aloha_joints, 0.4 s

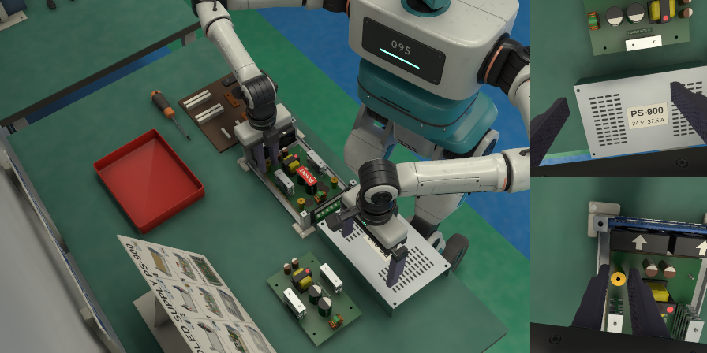R joints 97 46 -102 115 -88 82 -4, 408 -184 49, 0 0 -100, -95 31 0, 24. L joints 112 34 -105 84 -72 90 -148, 519 192 167, 0 0 -100, -26 -97 0, 128. Torso joints 302. Base. Camera 1035 475 1267, -40 -43 -81, -65 75 -8
[1.952, 0.593, -1.832, 1.460, -1.257, 1.566, -2.576, 1.00, 1.691, 0.805, -1.776, 1.999, -1.542, 1.430, -0.076, 0.19, 0.302, 0.000, 0.000, 0.000]

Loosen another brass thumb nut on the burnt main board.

[1.958, 0.592, -1.829, 1.457, -1.253, 1.573, -2.578, 1.00, 1.731, 0.803, -1.810, 2.000, -1.518, 1.412, 0.891, 0.19, 0.298, 0.000, 0.000, 0.000]
